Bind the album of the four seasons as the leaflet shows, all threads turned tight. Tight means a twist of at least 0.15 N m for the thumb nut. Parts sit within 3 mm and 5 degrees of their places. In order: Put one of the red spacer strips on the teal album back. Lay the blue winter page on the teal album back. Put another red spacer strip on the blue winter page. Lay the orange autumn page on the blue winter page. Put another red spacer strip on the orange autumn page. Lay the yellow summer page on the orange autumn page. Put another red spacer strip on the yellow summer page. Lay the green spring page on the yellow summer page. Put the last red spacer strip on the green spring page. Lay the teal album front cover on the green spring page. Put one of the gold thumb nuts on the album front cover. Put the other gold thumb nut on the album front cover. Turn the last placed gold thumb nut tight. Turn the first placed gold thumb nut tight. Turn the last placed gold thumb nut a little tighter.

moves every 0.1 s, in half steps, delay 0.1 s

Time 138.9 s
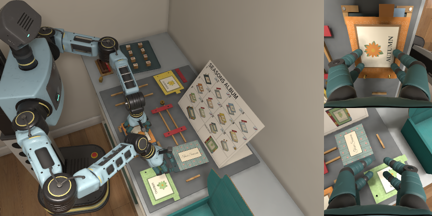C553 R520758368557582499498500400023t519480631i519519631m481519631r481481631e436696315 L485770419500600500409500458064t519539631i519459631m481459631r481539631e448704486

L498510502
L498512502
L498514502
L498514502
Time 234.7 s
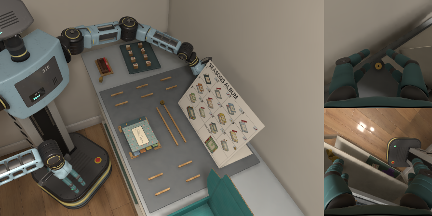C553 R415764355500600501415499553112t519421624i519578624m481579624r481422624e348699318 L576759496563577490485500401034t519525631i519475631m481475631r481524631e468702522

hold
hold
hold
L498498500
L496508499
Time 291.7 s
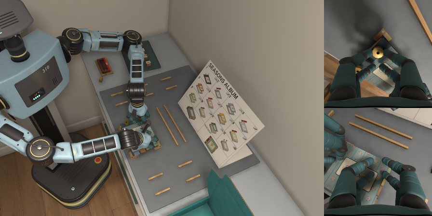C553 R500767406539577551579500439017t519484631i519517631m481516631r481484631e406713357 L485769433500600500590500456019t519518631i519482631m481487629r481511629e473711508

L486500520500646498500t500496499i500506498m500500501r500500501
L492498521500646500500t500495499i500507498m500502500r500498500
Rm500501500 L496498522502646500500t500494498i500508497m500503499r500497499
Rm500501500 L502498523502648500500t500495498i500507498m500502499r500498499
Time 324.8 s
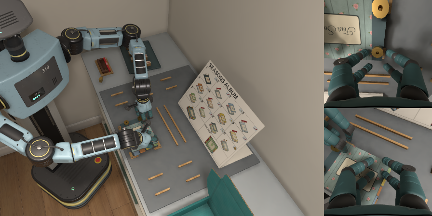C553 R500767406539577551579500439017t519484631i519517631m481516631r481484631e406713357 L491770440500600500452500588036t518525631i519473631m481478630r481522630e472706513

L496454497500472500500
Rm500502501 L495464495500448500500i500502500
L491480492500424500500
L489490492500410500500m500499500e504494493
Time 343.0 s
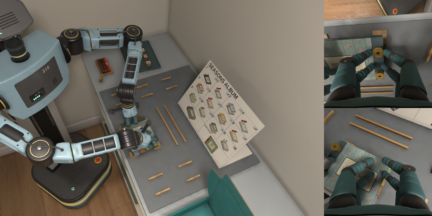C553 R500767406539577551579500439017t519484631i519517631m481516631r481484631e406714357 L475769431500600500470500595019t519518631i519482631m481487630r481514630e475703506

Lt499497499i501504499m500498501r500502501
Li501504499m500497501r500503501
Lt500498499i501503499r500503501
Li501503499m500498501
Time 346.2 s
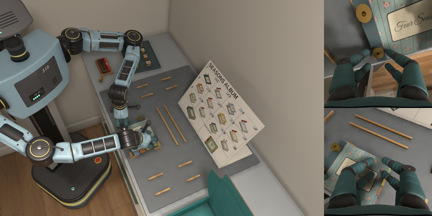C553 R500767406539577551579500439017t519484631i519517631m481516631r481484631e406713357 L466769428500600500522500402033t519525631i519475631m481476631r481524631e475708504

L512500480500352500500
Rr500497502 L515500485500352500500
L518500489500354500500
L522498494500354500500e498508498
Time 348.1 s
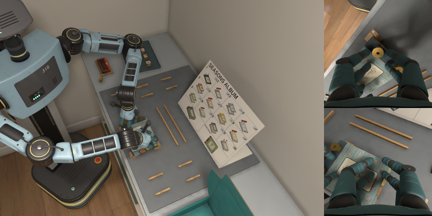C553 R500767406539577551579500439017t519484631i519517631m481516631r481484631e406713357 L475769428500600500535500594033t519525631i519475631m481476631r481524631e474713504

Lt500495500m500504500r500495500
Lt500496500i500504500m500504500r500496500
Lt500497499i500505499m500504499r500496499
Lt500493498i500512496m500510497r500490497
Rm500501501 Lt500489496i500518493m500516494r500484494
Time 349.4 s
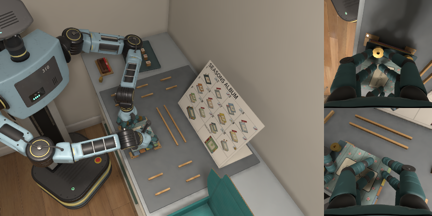C553 R500767406539577551579500439017t519484631i519517631m481516631r481484631e406713357 L473769426500600500580500560019t519518631i519482631m481489629r481510628e474713502

L476500497500646500500m500497501
L477500502500646500500m500499500r500501500
L478500506500646500500i500505498
L479500512500646500500i500506498m500501500
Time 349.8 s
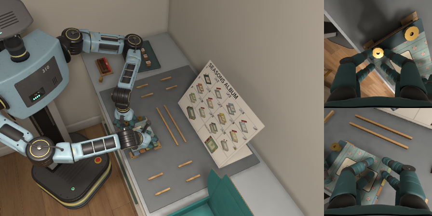C553 R500767406539577551579500439017t519484631i519517631m481516631r481484631e406713357 L469769425500600500597500476020t519518631i519482631m481485630r481514630e475711501

L483498515500646500500t499496499r500499500
L486500520500646500500t499495499i500508498m500503500r500497500
L490500520500646500500m500502499r500497499
L496500522500646500500t500496499i500507498r500499500e498482520
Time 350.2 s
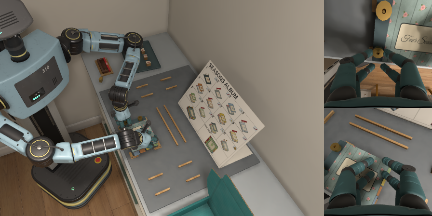C553 R500767406539577551579500439017t519484631i519517631m481516631r481484631e406713357 L466769427500600500543500410019t519518631i519482631m481486630r481513630e475709503

L502500523500646500500t500497499i500505498m500499500r500501500
L506500522500648500500m500497501r500503501
L510500520500648500500t500498499i500504499r500503501
L515500517500648500500i500503499m500497501r500503501
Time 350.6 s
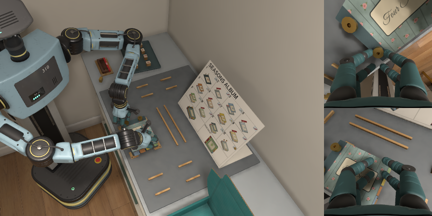C553 R500767406539577551579500439017t519484631i519517631m481516631r481484631e406713357 L466769431500600500458500409019t519518631i519482631m481487629r481512630e474707507

L518500514500646500500t500498500
L521500508500646500500t500497500i500505499m500499500r500500499
L522500502500646500500t500496499i500507498m500502499r500498499
L523500498500646500500i500506498e503488495
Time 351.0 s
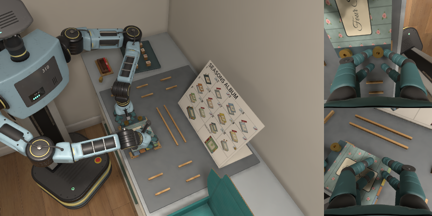C553 R500767406539577551579500439017t519484631i519517631m481516631r481484631e406713357 L469769434500600500403500476020t519518631i519482631m481484630r481515630e474705509

Rm500502500r500497501 L522500492500646500500t500497499i500505499m500501500r500500501e506484491
L519500487500648498500i500504499m500499501r500501501
L515498485500648498500m500498501r500502501
L512500482500634500500t500498499i500503499
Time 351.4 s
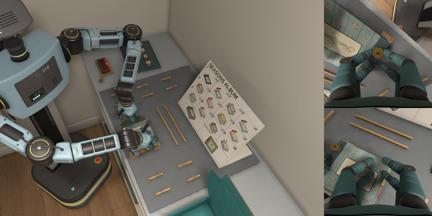C553 R500767406539577551579500439017t519484631i519517631m481516631r481484631e406713357 L473770433500600500420500560020t519518631i519482631m481485630r481514630e474703508

L507500483500608500500m500498500r500502500
Rm500501501 L504500489500574500500t500499500
L501498494500540500500t500498500i500504499m500499500
L500500498500516500500t500496499i500507498m500504499r500496499
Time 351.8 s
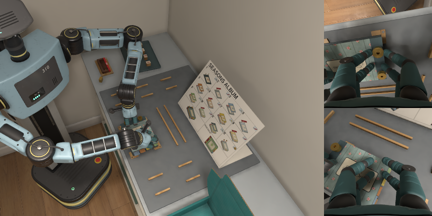C553 R500767406539577551579500439017t519484631i519517631m481516631r481484631e406713357 L475770431500600500477500597020t519518631i519482631m481483630r481516630e475703506

Rr500497502 Lt500495498i500509497
L498500500i500508498
Lt500497499i500506498m500501500r500499500
Lt500498500i500505499m500498501r500502501
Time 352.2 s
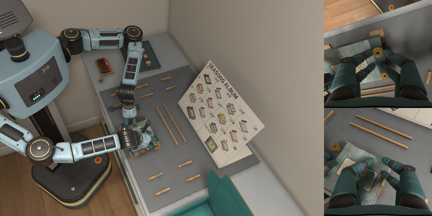C553 R500767406539577551579500439017t519484631i519517631m481516631r481484631e406713357 L475770430500600500483500599019t519517631i519482631m481486630r481512630e475703506

hold
Rm500501501 Lt500499500i500502499m500499500r500501500
Li500500499m500501500r500499500
Lt500502499i500498499m500499499r500501499
Lt500504500i500496500m500497500r500503500
Lt500507500i500494500m500493500r500509500
Lt500505500m500492501r500509501
Li500497500
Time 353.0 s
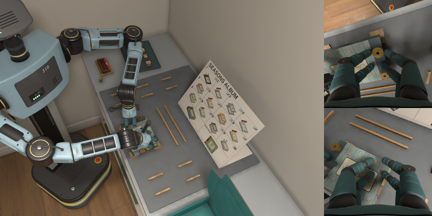C553 R500767406539577551579500439017t519484631i519517631m481516631r481484631e406713357 L475770430500600500483500599027t519521631i519478631m481483630r481516630e475703506

Lm500496501r500504501
L500500502500486500500
Rr500496501 L499500506500460500500m500498500r500502500
L494500511500426500500
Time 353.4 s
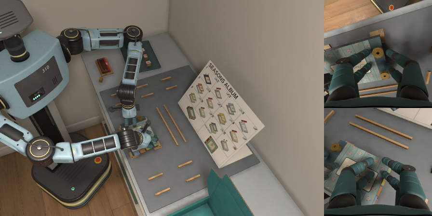C553 R500767406539577551579500439017t519484631i519517631m481516631r481484631e406713357 L475770430500600500482500598033t519524631i519475631m481477631r481523631e475703506

L491500515500392500500m500499500r500501500
Rm500501500 L485500515500370500500
L483500515500360500500e496500511
L480498510500358500500
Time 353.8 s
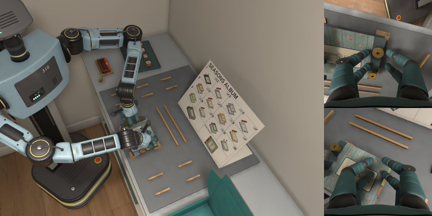C553 R500767406539577551579500439017t519484631i519517631m481516631r481484631e406713357 L474770433500600500432500573033t519524631i519475631m481476631r481524631e474704508

L478498506500356500500
L475500501500356500500
L476500497500354500500
Rm500501501 L477500491500356500500
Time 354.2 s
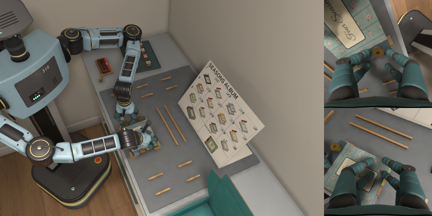C553 R500767406539577551579500439017t519484631i519517631m481516631r481484631e406713357 L470769434501600500400501496033t519524631i519475631m481476631r481524631e474704509

L480500486500356502500
L483500482500356500500e506506481
Rr500497502 L486500479500356500500
L492500478500356500500
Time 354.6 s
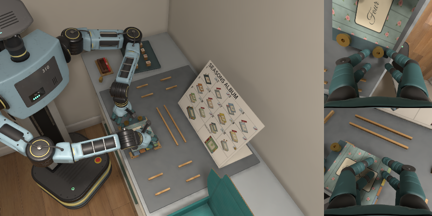C553 R500767406539577551579500439017t519484631i519517631m481516631r481484631e406713357 L467770432500600500439500421033t519524631i519475631m481476631r481524631e474707508

L496500477500356500500
L503500476500356500500
L506500479500356500500
L510500480500354500500
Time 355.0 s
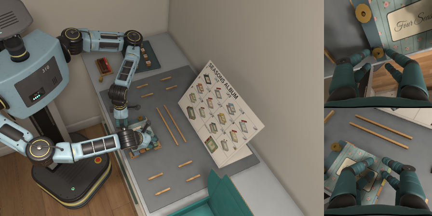C553 R500767406539577551579500439017t519484631i519517631m481516631r481484631e406713357 L466770428500600500521500402033t519524631i519475631m481476631r481524631e475709504

L514500482500354500500
L515500487500370500500e501508486
L514500491500396500500e501502494
L509500496500432500500
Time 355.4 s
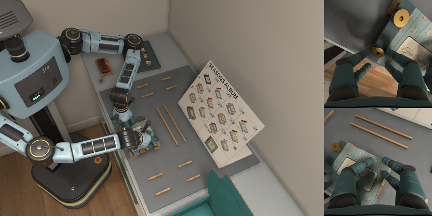C553 R500767406539577551579500439017t519484631i519517631m481516631r481484631e406713357 L468770425500600500588500453033t519524631i519475631m481476631r481524631e475711501

L504500499500464500500
hold
hold
hold
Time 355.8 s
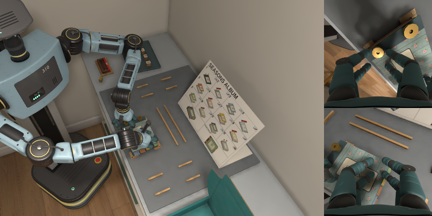C553 R500767406539577551579500439017t519484631i519517631m481516631r481484631e406713357 L469770425500600500598500482033t519524631i519475631m481476631r481524631e475711501

Rr500496501 Lt500495500i500505500m500505500r500495500
hold
Li500505500m500505500r500495500
Rm500501500 Lt499500500i500501500m500501500r500499500
Rr500497501 Lt500496499i500507498m500507498r500493498
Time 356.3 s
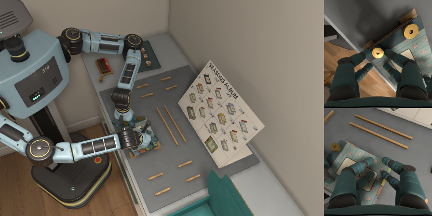C553 R500767406539577551579500439017t519484631i519517631m481516631r481484631e406713357 L470770425500600500598500482024t519520631i519480631m481480631r481520631e475711501

Lt500491497i500515495m500514495r500486495
L498500500500504500500t500487495i500520492m500519492r500480492
L496500499500526500500m500515494r500485494
L491498502500554500500t500487496i500520492
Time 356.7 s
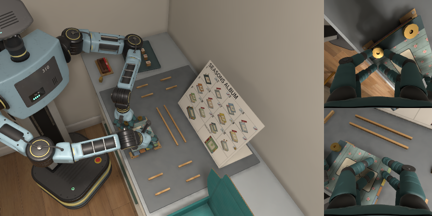C553 R500767406539577551579500439017t519484631i519517631m481516631r481484631e406713357 L469770425500600500598500480020t519518630i519482631m481493626r481506626e475711501

Rm500501501 L487498506500588500500t500488496m500506498
L484498509500614500500t500489497i500518493m500505498r500495498
L483498513500632500500t500490497i500517494m500504499r500496499
L486498518500638500500t500491497i500515494m500502499r500498499
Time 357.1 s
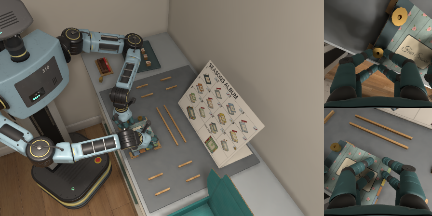C553 R500767406539577551579500439017t519484631i519517631m481516631r481484631e406713357 L467770426500600500574500433019t519517630i519482631m481494626r481506626e475710501

Rr500497502 L490498520500638500500t500493498i500513495m500501500r500499500
L494498521500638500500t500494499i500511497m500499501r500501501e498484518
L498500522500638500500t500495498i500509497m500497501r500503501e498482520
L504500521500638500500t500496499i500508498m500496502r500504502e498482520
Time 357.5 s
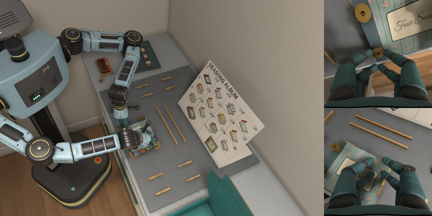C553 R500767406539577551579500439017t519484631i519517631m481516631r481484631e406713357 L466770429500600500500500400020t519518631i519482631m481493627r481507628e475709504

L508500520500638500500t499497499i500506498m500495502r500505502
L513498517500640500500i500505499m500495502r500505502
L516500513500640500500m500497501r500503501
L518500512500638500500t500497499
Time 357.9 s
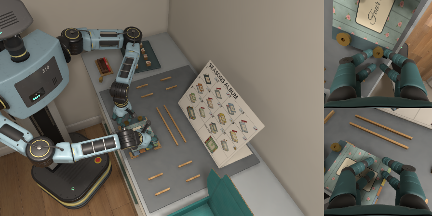C553 R500767406539577551579500439017t519484631i519517631m481516631r481484631e406713357 L467770433500600500425500434020t518518631i519482631m481488629r481512629e474706508

L519500506500638500500t500496499i500506498
L520498502500638500500t500495499i500507498m500501500r500499500
L521498498500640500500e502488498
L520500494500638500500e505484495
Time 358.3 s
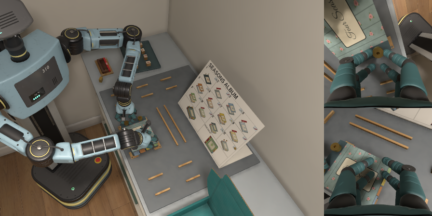C553 R500767406539577551579500439017t519484631i519517631m481516631r481484631e406713357 L471769434500600500401500511019t518518631i519482631m481487630r481513630e474705509

L518500489498638500500t500497499i500506498e505490487
L517500485500634500500i500504498m500498500r500501500e507492487
L513498486500614500500t500498500i500504499r500502501
L507498487500586498500i500503500m500497501r500503501
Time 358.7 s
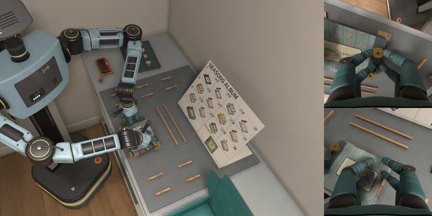C553 R500767406539577551579500439017t519484631i519517631m481516631r481484631e406713357 L474770432500600500440500580020t519518631i519482631m481487630r481512630e475703508

Rr500497501 L504498493500550498500
L501500496t500498499i500502499m500498501r500502500
Lr500502500
hold
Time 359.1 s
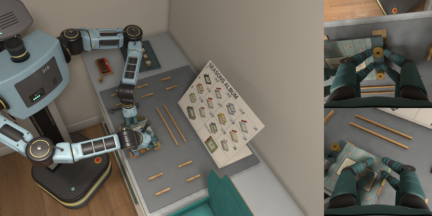C553 R500767406539577551579500439017t519484631i519517631m481516631r481484631e406714357 L475769431500600500467500594020t519518631i519482631m481485630r481515630e475702506

Lm500499500
Lm500501500r500499500
Lt500499500i500501500m500501500r500499500
Lt500501500i500499500m500499500r500501500
Lt500504500i500496500m500496500r500504500
Lt500506500i500494500m500494500r500506500
Lt500506500m500492500r500507500
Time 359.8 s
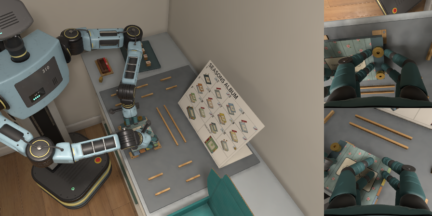C553 R500767406539577551579500439017t519484631i519517631m481516631r481484631e406714357 L475769431500600500466500594025t519521631i519480631m481483631r481517630e475702506

Lt500503500r500506500
Lr500504501
L498500500500496500500
L497500504500476500500
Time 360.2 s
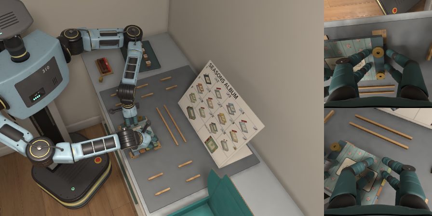C553 R500767406539577551579500439017t519484631i519517631m481516631r481484631e406714357 L475769431500600500466500594033t519525631i519475631m481477631r481523631e475702506

L495500507500450500500r500501500
L492500511500416500500
L487500514500390500500
L483500513500376500500
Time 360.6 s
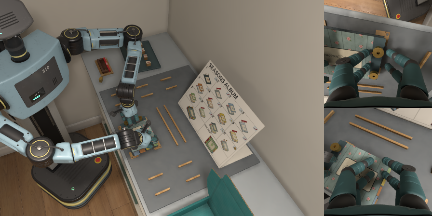C553 R500767406539577551579500439017t519484631i519517631m481516631r481484631e406714357 L474770432500600500437500578033t519525631i519475631m481476631r481524631e475703507

L480500510500370500500
L480500506500370500500
L479500502500368500500e498506500
L478500498500368500500e500502498
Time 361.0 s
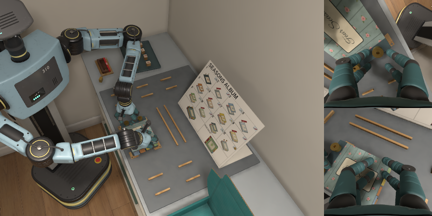C553 R500767406539577551579500439017t519484631i519517631m481516631r481484631e406714357 L471770434500600500401500511033t519525631i519475631m481476631r481525631e474704509

L477500493500368500500
L480500490500370500500
L483498484500370500500
L487498483500368500500
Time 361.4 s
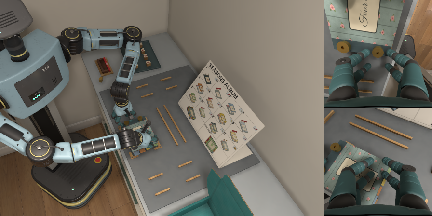C553 R500767406539577551579500439017t519484631i519517631m481516631r481484631e406713357 L467770433500600500423500437033t519525631i519475631m481476631r481525631e474705508

L489500482500368500500
L494500478500368500500
L496500479500368500500e504510478
L500500478500368500500e504508478
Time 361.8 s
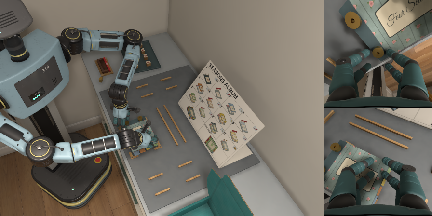C553 R500767406539577551579500439017t519484631i519517631m481516631r481484631e406713357 L466770430500600501491500400033t519525631i519475631m481476631r481525631e474708505

Rr500498501 L504500480500372500500e504506480
L505500483500394500500
L504500489500420500500
L504500493500454500500
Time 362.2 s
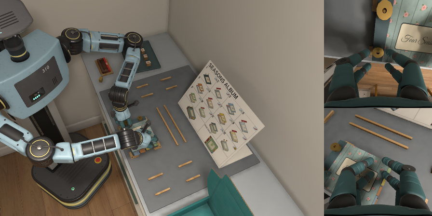C553 R500767406539577551579500439017t519484631i519517631m481516631r481484631e406713357 L466770427500600500559501419033t519525631i519475631m481476631r481525631e475709502

hold
hold
hold
Lt500495500i500505500m500504500r500495500
L500502500
